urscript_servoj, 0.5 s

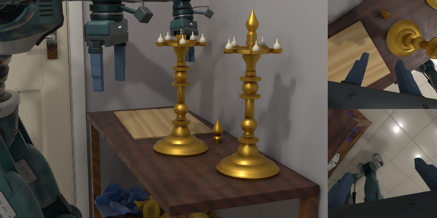R joints 97 95 -90 129 -86 95 -127, 301 -389 1020, 1 0 -100, -33 -94 -1, 110. L joints 87 50 -88 89 94 -79 8, 529 242 983, 9 -20 -98, -50 -85 13, 48. Torso joints 422. Base. Camera 341 -1462 1199, 6 97 -22, 100 -7 0
servoj([1.6917, 1.6654, -1.5692, 2.2528, -1.5021, 1.6656, -2.2134]) # right
rq_move(0) # right
servoj([1.5166, 0.8772, -1.5294, 1.5511, 1.6364, -1.3768, 0.1418]) # left
rq_move(144) # left
set_torso([0.422])
set_base([0.000, 0.000, 0.0000])

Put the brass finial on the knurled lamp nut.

servoj([1.6893, 1.6659, -1.5716, 2.2538, -1.5051, 1.6622, -2.2134]) # right
servoj([1.3027, 0.7660, -1.5589, 1.3840, 1.5449, -0.9974, -0.1561]) # left
set_torso([0.424])
set_base([0.000, 0.000, 0.0001])
